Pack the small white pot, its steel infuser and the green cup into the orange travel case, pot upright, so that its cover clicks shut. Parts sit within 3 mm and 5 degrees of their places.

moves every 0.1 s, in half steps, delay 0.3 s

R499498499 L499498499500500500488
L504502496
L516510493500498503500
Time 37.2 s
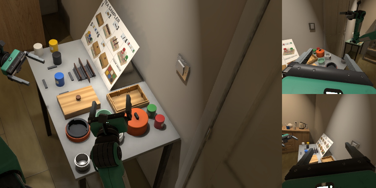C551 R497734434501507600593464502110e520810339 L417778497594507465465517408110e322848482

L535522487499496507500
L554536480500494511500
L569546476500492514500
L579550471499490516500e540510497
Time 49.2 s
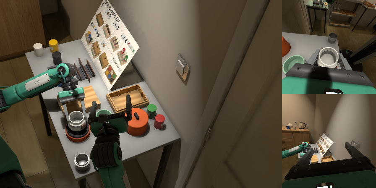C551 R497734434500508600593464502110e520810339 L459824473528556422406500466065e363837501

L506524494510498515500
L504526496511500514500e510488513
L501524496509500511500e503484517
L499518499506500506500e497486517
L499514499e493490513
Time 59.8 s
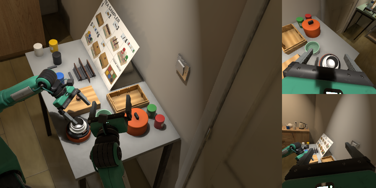C551 R497734434501508600593464502110e520810339 L469820481567568471460500408108e358839500

L540558542507496516500
L524548527506498511500
L510534513504498504500
L499518504501498501500
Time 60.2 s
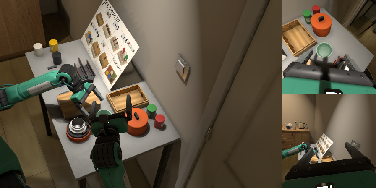C551 R497734434501508600593464502110e520810339 L481831493557578476462499407108e369834503

hold
hold
hold
hold
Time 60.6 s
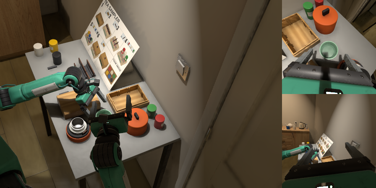C551 R497734434500507600593464502110e520810339 L482836495556580478463500407108e369834502

L503506497
L508514494
L516526493
L520536491e514512480
L520536491
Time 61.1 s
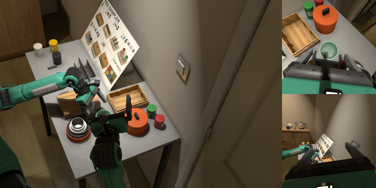C551 R497734434500508600593464502110e520810339 L484838494556580478463500407108e370834502

L514528491
L510520496
L506514497
L501506499
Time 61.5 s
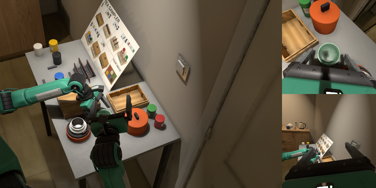C551 R497734434500508600593464502110e520810339 L488845492555580478463500407108e372837498

hold
hold
L499498499500500500460
L499498499500500500460
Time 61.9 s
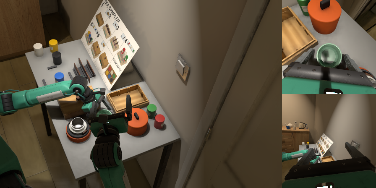C551 R497734434500507600593464502110e520810339 L489847492556580478463500407108e372837498

L497498500500500500460
L497498500500500500460
L497498500500500500490
L497498500500500500490
R496500501 L497490500500500500490
